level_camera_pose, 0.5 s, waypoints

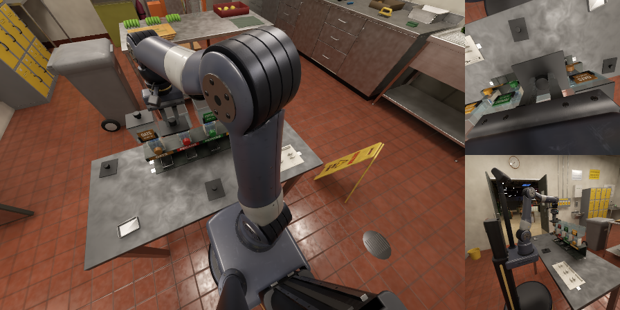R -214 393 406, -3 100 -7, -91 -6 -42, 25. Base. Head -24 56. Camera 751, 0 83 56, 100 0 0
R447598352497600493409494458025 B500500500 E500500

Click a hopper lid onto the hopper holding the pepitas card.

R467586377497600493409495459017
